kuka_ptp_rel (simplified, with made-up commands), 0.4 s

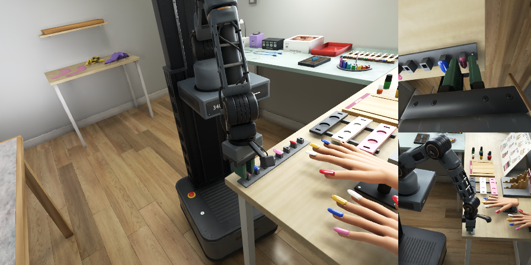R joints 17 44 107 0 29 -29, 480 -131 832, 1 0 -100, 20 -98 0, 17. Torso joints 531. Base. Camera 913 -390 1271, -81 28 -51, 41 90 -15

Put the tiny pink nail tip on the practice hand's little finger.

GRIP(0.0)
